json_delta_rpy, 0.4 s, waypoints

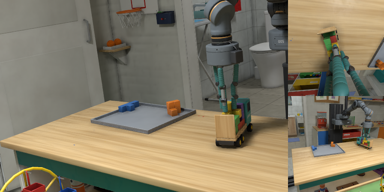R 686 46 114, 0 -1 -100, 72 -70 0, 28. Base. Camera 1923 867 533, -70 -67 -23, -66 74 -12

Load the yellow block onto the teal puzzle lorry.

{"arm": {"position": {"x": 0.0, "y": 0.0, "z": -10.0}, "grip": 0.15}, "base": {"forward": 0.0, "left": -0.8, "turn_left": 0.0}}
